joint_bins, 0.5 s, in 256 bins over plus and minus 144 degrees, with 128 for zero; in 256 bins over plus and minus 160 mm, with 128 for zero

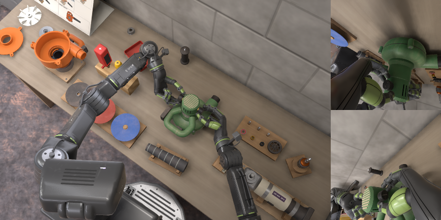R joints 34 43 -53 102 69 -17 92, 520 -43 145, 9 100 -1, 90 -8 -42, 31, tips 15 24 124, 24 70 126, 6 69 126, -10 40 66, -21 39 59. L joints 58 18 -38 47 -78 108 -51, 528 66 145, -9 -100 0, 62 -6 78, 31, tips 15 -24 124, 24 -70 126, 7 -70 125, -10 -40 66, -21 -39 60. Torso joints 446. Base. Camera 93 -218 1363, 27 23 -93, 54 -84 -5

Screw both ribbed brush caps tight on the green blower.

128 128 128 128 129 129 127 82 128 128 128 128 128 128 128 128 128 128 128 128 128 128 128 128 128 128 127 128 128 128 83 128 128 128 128 128 128 128 128 128 128 128 128 128 128 128 128 128 128 128
